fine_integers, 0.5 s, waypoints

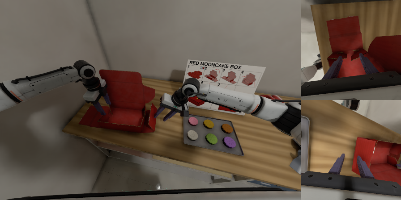R 459 -71 860, 7 38 -92, 15 91 39, 49. L 520 251 881, 2 1 -100, 99 -16 2, 68. Base. Head -2 48. Camera 146 -4 1356, 67 -2 -74, -3 -100 0
45875,-7101,85983,2568,30315,6137,4902,52024,25056,88122,23869,20255,353,6797,0,0,0,-306,8386

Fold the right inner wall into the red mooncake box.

47555,-1340,88756,2613,30241,6538,7547,51198,24991,86298,24235,20330,-237,6572,-8,-10,-5,-305,8381
